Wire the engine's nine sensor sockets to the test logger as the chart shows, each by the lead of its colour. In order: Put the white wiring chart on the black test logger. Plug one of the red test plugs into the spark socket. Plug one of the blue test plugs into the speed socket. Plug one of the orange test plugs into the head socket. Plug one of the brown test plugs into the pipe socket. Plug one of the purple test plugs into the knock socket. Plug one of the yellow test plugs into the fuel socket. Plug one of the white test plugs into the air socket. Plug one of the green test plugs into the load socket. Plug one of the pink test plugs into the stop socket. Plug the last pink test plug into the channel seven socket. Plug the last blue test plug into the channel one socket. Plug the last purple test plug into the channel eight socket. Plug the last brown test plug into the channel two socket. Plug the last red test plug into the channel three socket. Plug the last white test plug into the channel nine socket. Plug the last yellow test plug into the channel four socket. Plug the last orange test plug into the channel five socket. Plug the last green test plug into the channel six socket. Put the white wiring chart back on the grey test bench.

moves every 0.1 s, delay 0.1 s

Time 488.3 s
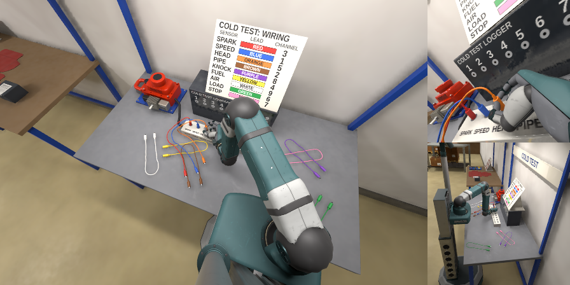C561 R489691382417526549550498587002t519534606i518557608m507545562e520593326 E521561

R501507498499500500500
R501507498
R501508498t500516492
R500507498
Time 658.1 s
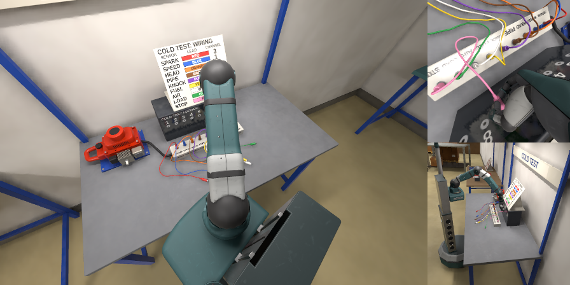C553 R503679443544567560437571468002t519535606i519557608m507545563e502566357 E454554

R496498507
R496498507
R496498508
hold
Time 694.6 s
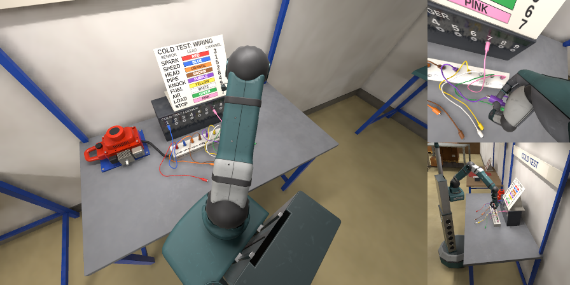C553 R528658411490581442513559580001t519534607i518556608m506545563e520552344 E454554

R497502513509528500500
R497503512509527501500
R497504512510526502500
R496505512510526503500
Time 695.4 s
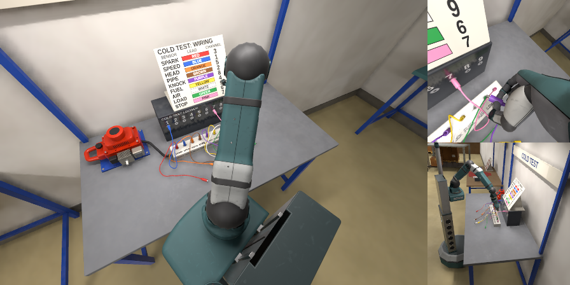C553 R523662424454588489568543559001t519534607i518556608m506545563e518549341 E454554

R494510513510525508500
R492518516510522508500
R491527520509518507500
R490533521505510505500
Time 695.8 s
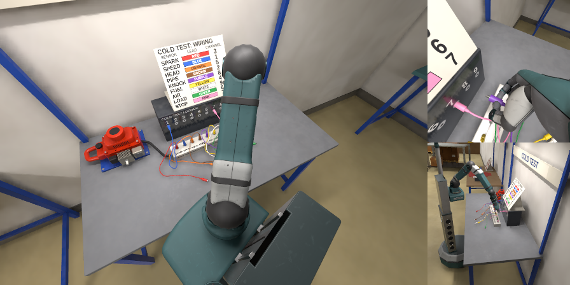C553 R520668432446582519581545539001t519534607i518556608m506545563e517551344 E454554

R490532522502502502500
R490524520501498500500
R492514517
R496505509
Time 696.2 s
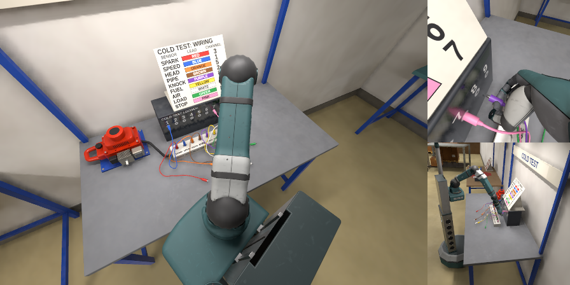C553 R515679440444580523581546537001t519534607i518556608m506545563e516561353 E454554

R499501503
hold
hold
R498499503497498499500
R497498506495496499500
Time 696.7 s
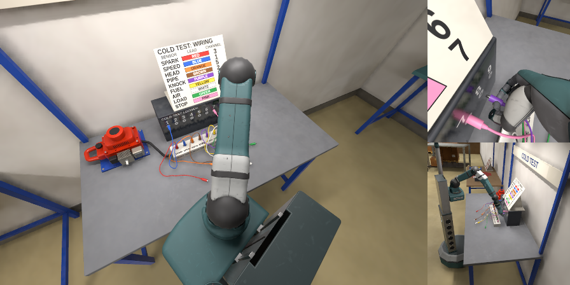C553 R514680442444579523581546537001t519534607i518556608m506545563e516563355 E454554

R497498507
R497499506499499500500
R498500504
R499500503500499500500
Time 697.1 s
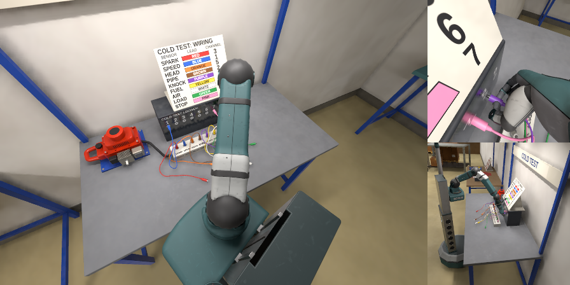C553 R513680445444581518580547538001t519534607i518556609m506545563e515565356 E454554

R499500502
hold
hold
hold
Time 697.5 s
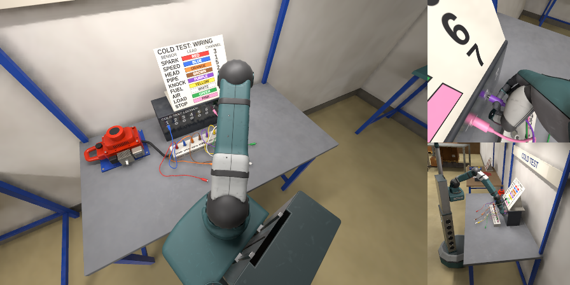C553 R513680445444581517579547539001t518534607i518556609m506545563e515566357 E454554

R499499502
R498499503
R498499504
R498499504i504483488
R497498505
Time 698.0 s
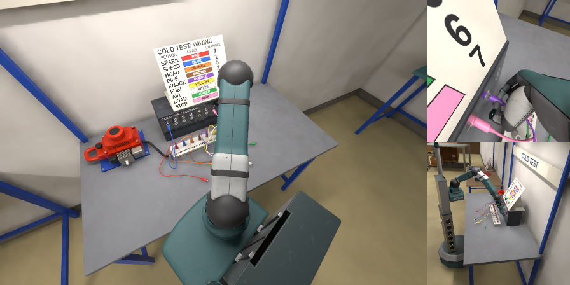C553 R513680446444581517579547538001t518534606i518556609m506545563e515566357 E454554

R497498506500499500500
R497498506
R496498506
R496498506
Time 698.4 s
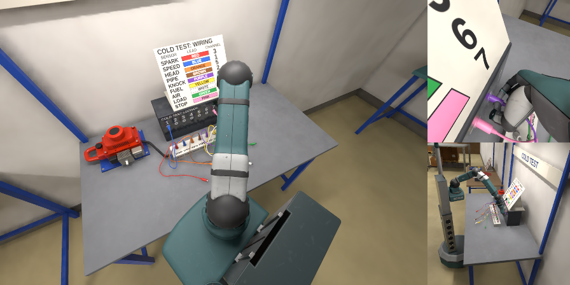C553 R512680447444581516579547538001t517535606i518557609m506545563e514567357 E454554

R496498506501499500500
hold
hold
R498498502t502512493i503486492
R500498500t501504498i501495498
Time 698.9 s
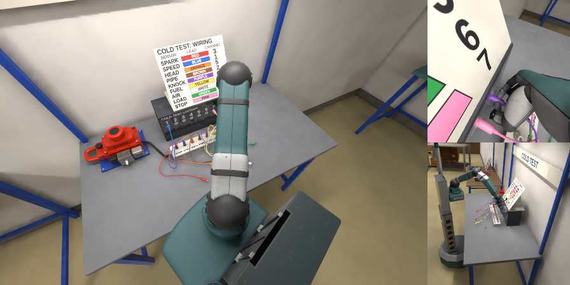C553 R511680448443581516579547539001t517535606i518557609m506545563e514567358 E454554

Rt500499500i500501500
R500497499500500500500t500496501i500503500
R504493496500501500500t499494501i499504499
R511485492500502500500t499492501i499508498m500499505
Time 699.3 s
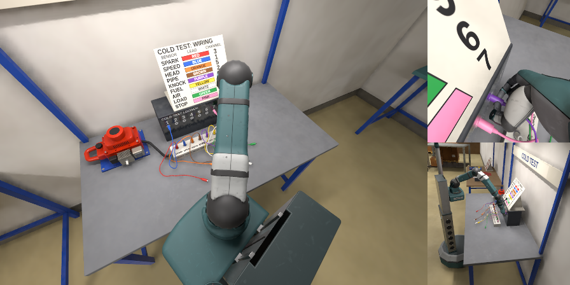C553 R512679447444581517579547539004t517534606i518560609m506545563e514566357 E454554

R515472490500502500500t500496500m500499506
R515462489499501499500i500504499m500500506
R513463486496493497500m500500506
R510470482493484494500i500499500m500500506
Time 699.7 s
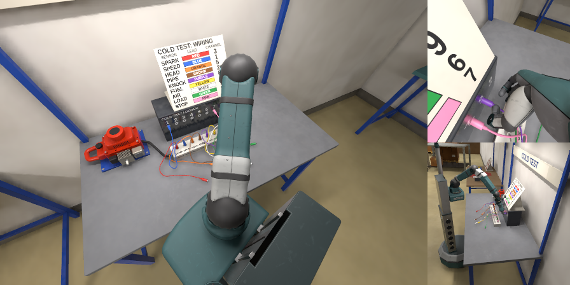C553 R516670444444581518580547537013t517527607i517567608m506544567e516558351 E454554

R505481482491476492500
R503490482490472492500
R502496482490471493500
R501497482490471494500
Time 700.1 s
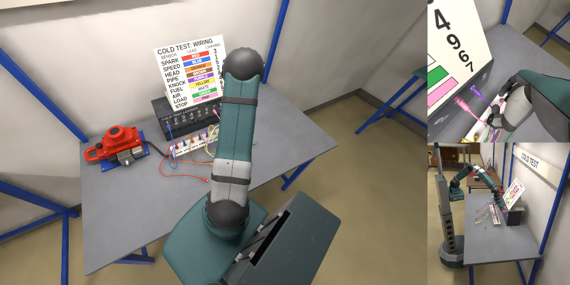C553 R520660436450587496573544553013t517528607i517567607m506544574e517553346 E454554

R501497482490472495500
R501497482490471496500
R500498482491471497500
R500498481491471498500
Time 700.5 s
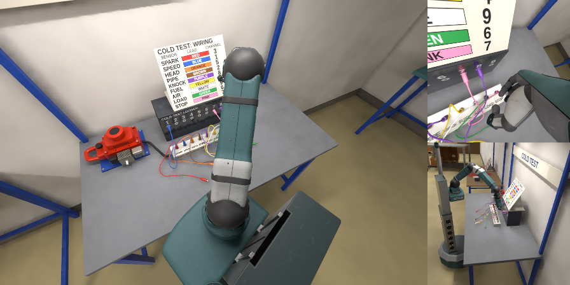C553 R522658425468587462546549574013t517528607i517567608m506544574e518554346 E454554

R500499480491470499500
R499499481491470500500
R499500481491470501500
R499500480491469502500
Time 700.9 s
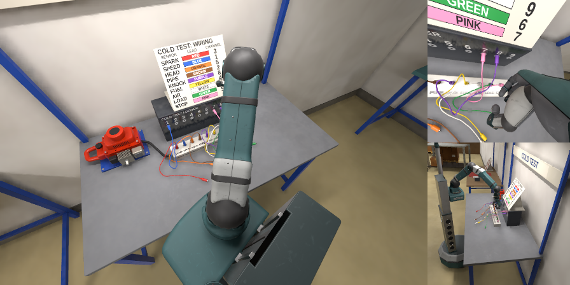C553 R523657416491581442512558580013t517528607i517567608m506544574e517554347 E454554

R499500479491469503500
R499500478491469504500
R499501479492470504500
R499501479492471505500
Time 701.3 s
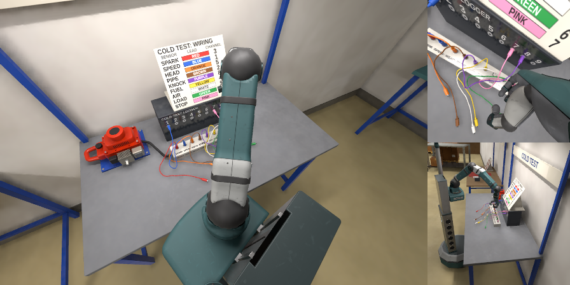C553 R523657407518573434474568569013t517528607i517567608m506544574e516554347 E454554

R499501479492470506500
R499502478492470507500
R499503478492470508500
R499505477492471509500
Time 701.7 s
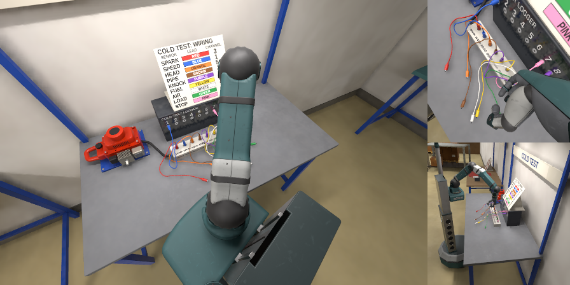C553 R524658398540569440443570542013t517528607i517567608m506544574e515553346 E454554

R499507478492471509500
R499509478492472510500
R500511478492472511500
R500513477492473512500
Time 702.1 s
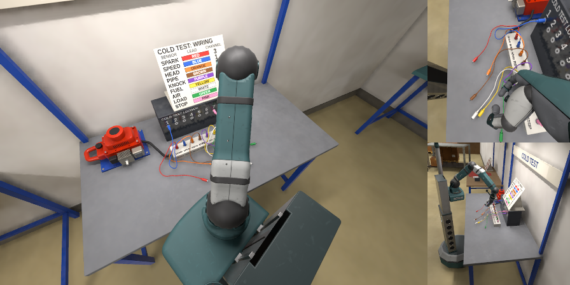C553 R524661389555569453423564505013t517528607i517567608m506544574e514552346 E454554

R500515477492474512500
R500518478492474513500
R501520478492474514500
R501522478492475515500
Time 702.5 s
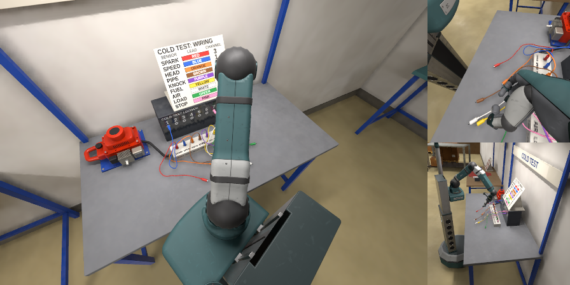C553 R524667380557575468419547466013t517528607i517567608m506544574e513554347 E454554

R501525478493476516500
R501527479493477516500
R501529478493477518500
R501530479493478518500
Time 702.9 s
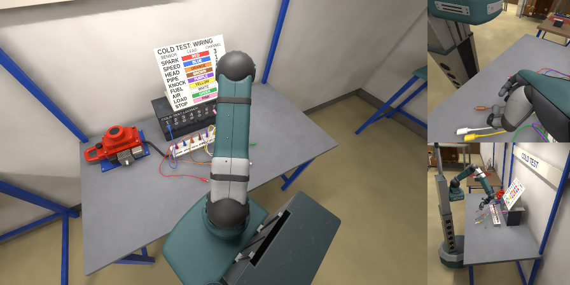C553 R524678371549585478429524434013t517528607i517567608m506544574e514558351 E454554

R501532482494483515500
R500533488496488511500
R500530494498493506500
R500523498
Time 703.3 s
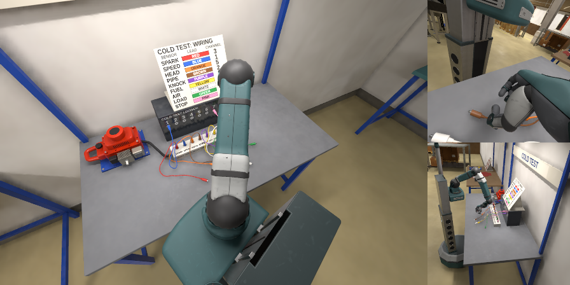C553 R524692363534592481446503416013t517528607i517567608m506544574e515567357 E454554

R500512499
R500504500
hold
R500500500500500500500
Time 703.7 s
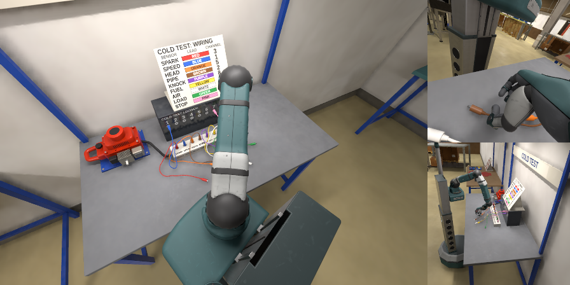C553 R524699363532593481448501415013t517528607i517567608m506544574e516572360 E454554

R502501500
R508506500500502500500
R515512500500505501500
R518517499500506501500
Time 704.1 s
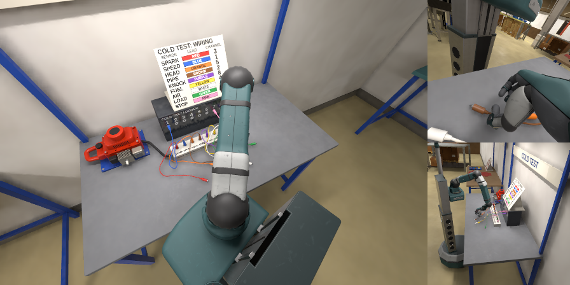C553 R526701363532593481446501416013t517528607i517567608m506544574e517573360 E454554

R517520499500505501500
R511521500501503500500
R504519500
R500511500500500500500
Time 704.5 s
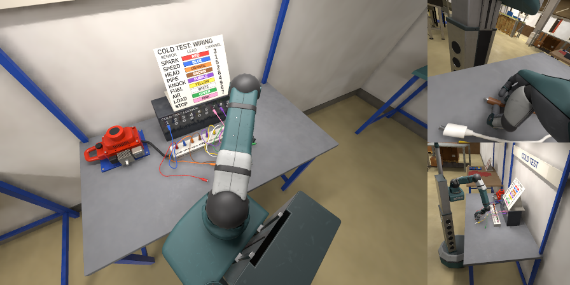C553 R532709362529593479440501420013t517528607i517567608m506544574e524580363 E454554

R500504500500500500500
hold
hold
Rt500504500i500495500
R500500500
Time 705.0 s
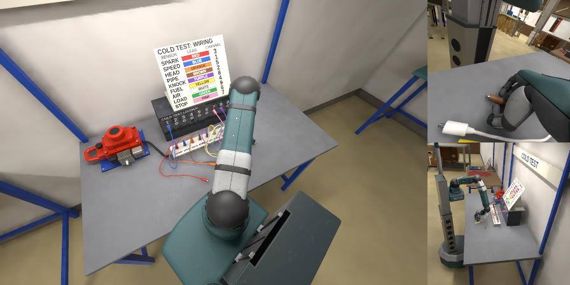C553 R532711362529593479440501420012t517528606i517567607m506544574e524582364 E454554

hold
Rt500502500i500495500
Rt500502500
Ri500495500
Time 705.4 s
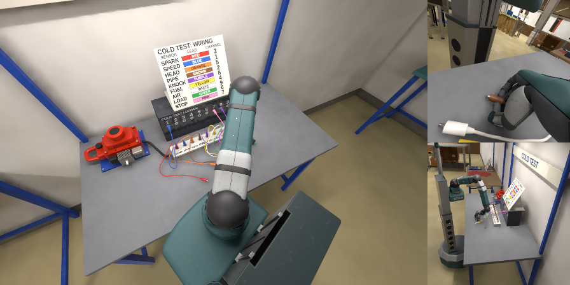C553 R532711362529593479440501420005t517532606i518561608m506544574e524582364 E454554

Rt500503500i500498500
Rt501504498i501495497m500500499
Rt501510495i502490494m500500497
R500500500t502512493i503487492
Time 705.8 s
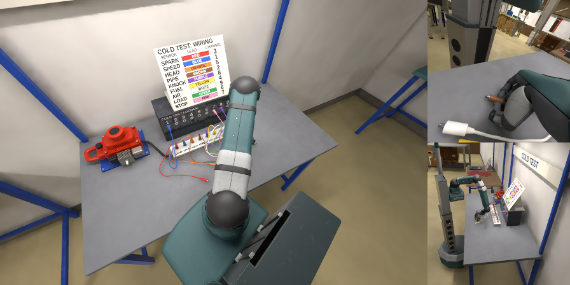C553 R532711362529593479440501420002t518534606i518558607m506544573e524582364 E454554

R500498500t501508496i502492496m500500497
R500496500t500506497i501493497m500500497
R500494500t500506497i500494498m500500497
R500491500m500500497
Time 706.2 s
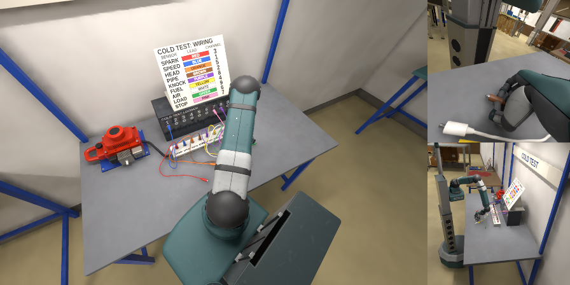C553 R532710363529593479440501420002t518534606i519557607m506544569e524581363 E454554

R500488499m500500497
R500486499
R500487500m500500497
R500492501
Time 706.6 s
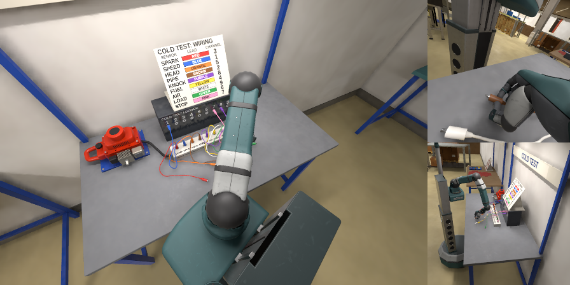C553 R532705362529593479440501420002t518534606i518558608m506544566e524577362 E454554

hold
Rm500501498
hold
R500498499
R500490500
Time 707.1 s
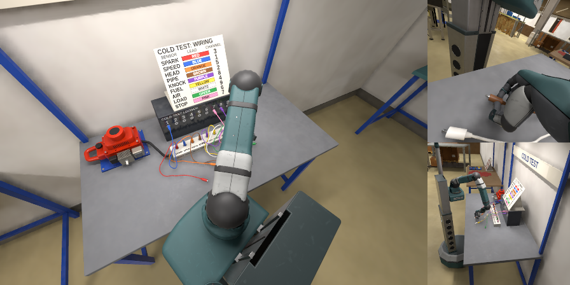C553 R532704363529593479440501420002t518534606i518558608m506545563e524576361 E454554

R499481500
R497471502500503496500
R494464505501506492500
R490463509502510487500t501507496i502492496
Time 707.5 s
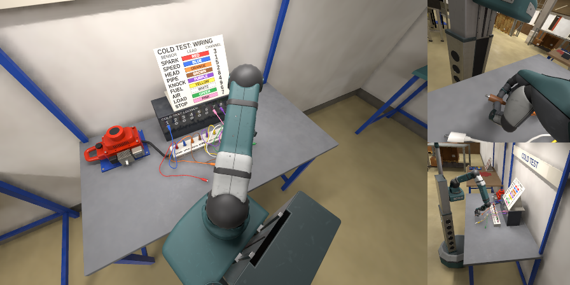C553 R531694363532592479438503422002t518534606i518558608m506545563e523570358 E454554

R487466512503515483500t501509495i502491495
R485470514504518481500t501511494i502489494
R485473514505519482500t501512493i502488493
R486475514505519483500t501514492i502487492
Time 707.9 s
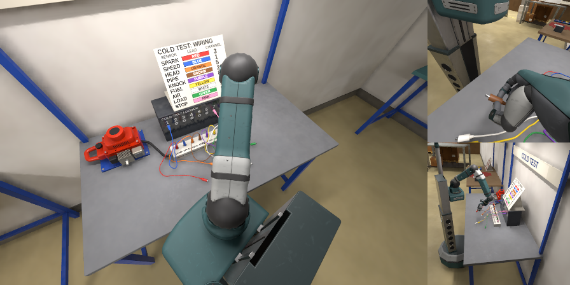C553 R527681367547585475427522435002t518534606i519557607m506545563e516559351 E454554

R487476514505520484500t502515491i503486491
R488478514505521485500
R487479514506521485500t502514493i501487493
R487482513506522486500t502515492i502486492
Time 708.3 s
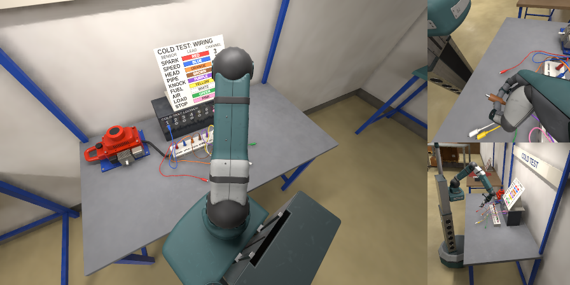C553 R520669374559572464420548464001t518535606i519557607m506545563e511554347 E454554

R486484512507523487500t502514493i503487493
R486486513507523487500t502515491i503486491
R486488513507524488500t502514493i503487493
R486490512507525489500t502515491i503486492
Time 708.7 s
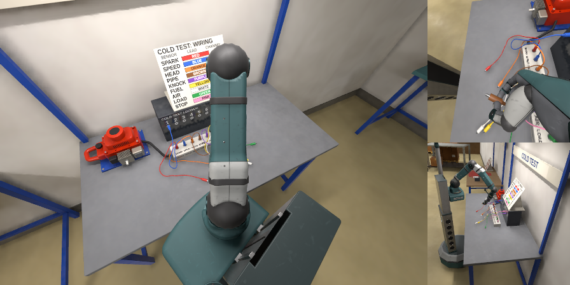C553 R514662379558565451424565496001t518535606i519557607m506545563e508550344 E454554

R486491512507525489500t502514493i503487493
R485493511507525490500t502515491i503486491
R485494511507525491500
R485496511508526492500
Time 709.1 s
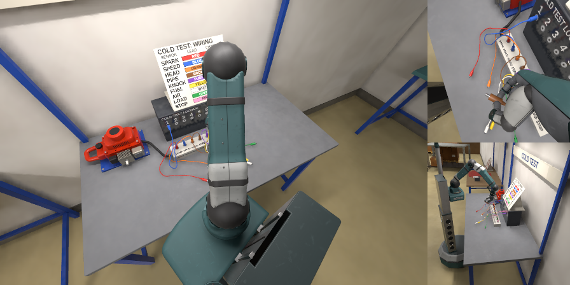C553 R506658383547562438441575529001t518535606i519557607m506545563e506549342 E454554

R485497510508527492500
R485498509507526493500
R485499509507526494500
R484500509508527495500
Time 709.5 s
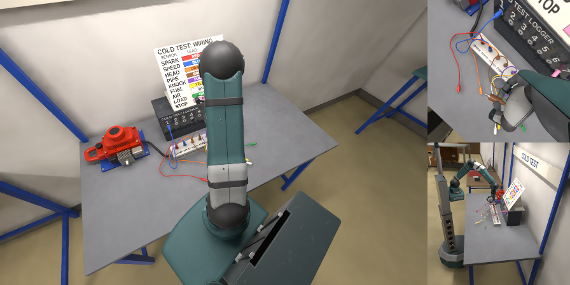C553 R499657387528565429466576556001t518535606i519557607m506545563e504547340 E454554

R484500508508527495500
R483500508507527496500
R483500508507527497500
R483501507508527498500
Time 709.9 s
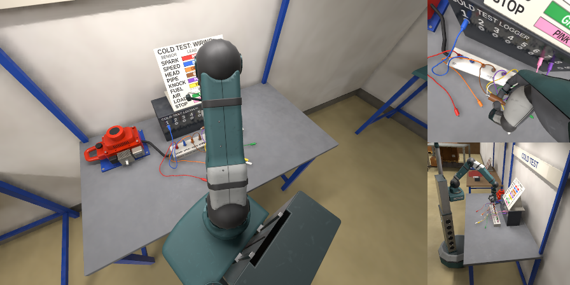C553 R490657391504571430498570571001t518535606i519557607m506545563e502546338 E454554

R482502505508527499500
R482502505507527499500
R481502504507527500500
R481503504507526501500
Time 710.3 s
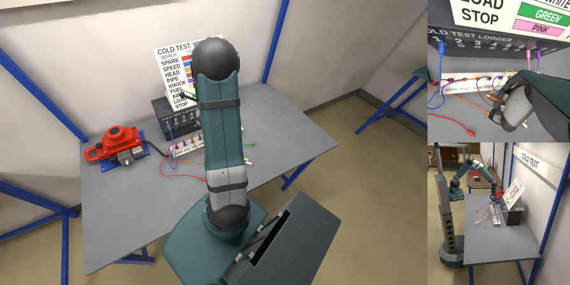C553 R482658394479578442528562573001t519535606i519557607m506545563e501544335 E454554

R481504503507526502500
R480504502507526503500
R479505501506526504500
R478506501506525505500
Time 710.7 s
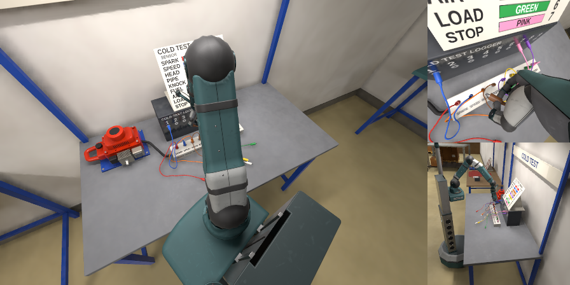C553 R472660396458582462553556563001t519535606i519557607m506545563e498542332 E454554

R477507501506525506500t501512494i502489494
R477508501506526507500t500510495i501491495
R476510501505526508500t500506497i501494497m500501499
R476518505504523508500
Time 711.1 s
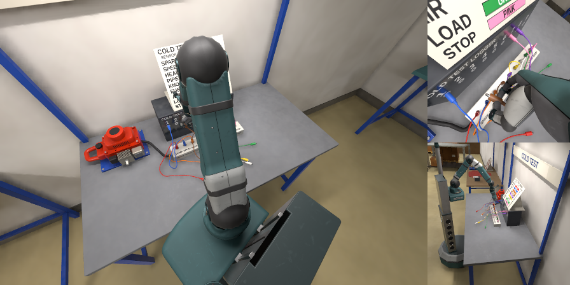C553 R462664397441580489569557544001t518535606i518557607m506545563e495541330 E454554

R477526511503518507500i501494497
R481532517502510504500t500507496i501493496
R487532520t501509495i501491495m500499501
R490523519t501511494i502490494
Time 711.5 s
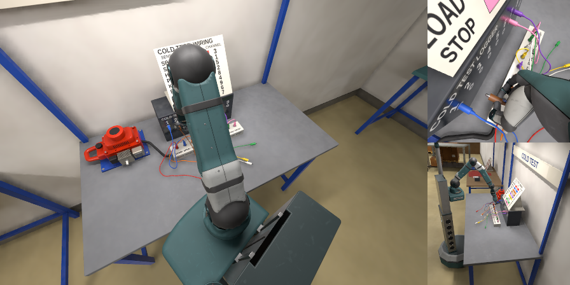C553 R453675403434575505572562531002t518535606i519557607m506546562e489548336 E454554

R492513517t501512493i502488493
R496505510t502514493i503487493
Rt501513493
R501500500t501509496i500492496m500501499
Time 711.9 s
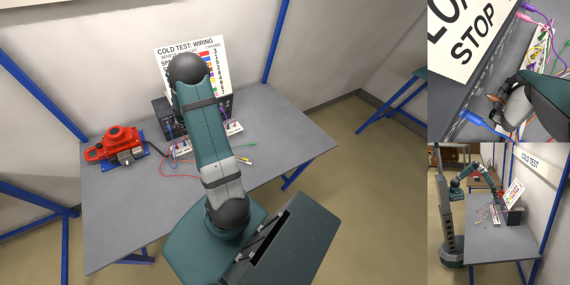C553 R450680409434575505572562531001t518535606i519557607m506545563e485555343 E454554

Rt500506497i501494497
hold
R499500501
R498499503501499500500m500499501
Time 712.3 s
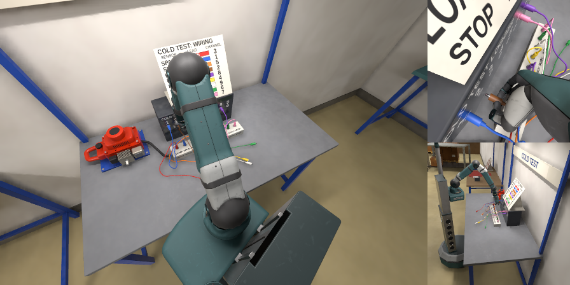C553 R450680409434575505572562531002t518534606i518557608m506546562e485555343 E454554

R497499506
R497499506501499500500
R498500505
R498500504
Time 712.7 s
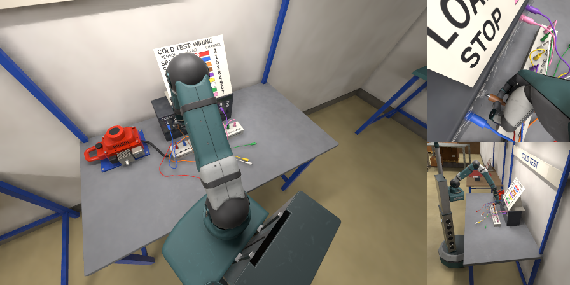C553 R449680411434575505572561533002t518534606i518557608m506545563e485555344 E454554

R499500503
R499499502
Rt501508496i502492496
Rt501510495i502490495
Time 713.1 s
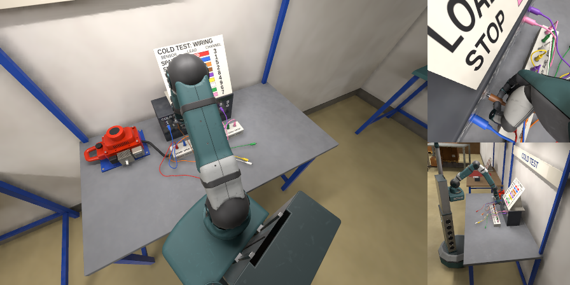C553 R448680412434575505572561533002t518535606i518558608m506545563e485556344 E454554

Rt501511494i502489494
R499500501t501513493i502486492
R499500502t502515491i503485491
R498500503
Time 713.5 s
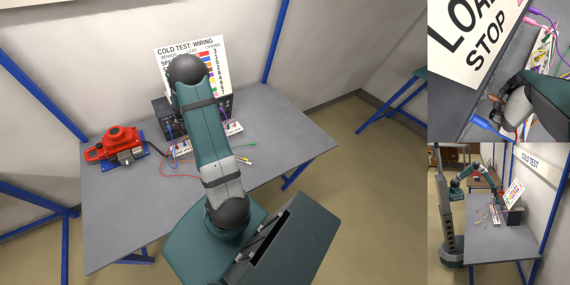C553 R448680412434575505572561533001t518535606i519557607m506545563e485556344 E454554

R498499504t502516491i502484490
R497499504
R497498505
R497498506
